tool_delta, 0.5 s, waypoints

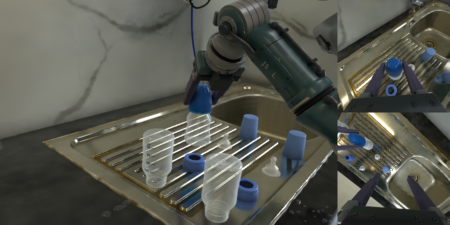R 212 72 754, -10 99 -8, 10 9 99, 80. L 80 173 593, -13 73 67, 98 0 19, 49. Camera 297, 2 33 94, 100 -6 0

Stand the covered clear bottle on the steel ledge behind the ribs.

R500500500 L577436570501501500492
